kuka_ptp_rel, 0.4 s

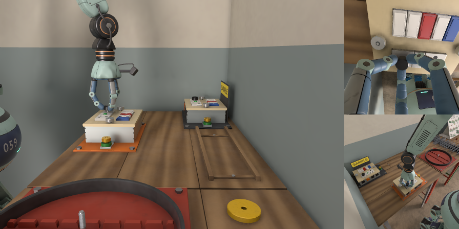R joints -23 19 130 -6 25 148, 321 146 89, 0 0 -100, -50 -87 0, 20, tips 0 -17 146, 17 9 146, -16 9 146. Torso joints 288. Base. Camera 464 -718 271, 8 97 -24, 100 -8 0

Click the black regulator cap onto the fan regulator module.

PTP_REL {A1 0.03, A2 0.60, A3 0.07, A4 -0.14, A5 -0.67, A6 0.13}
GRIP(5.1)
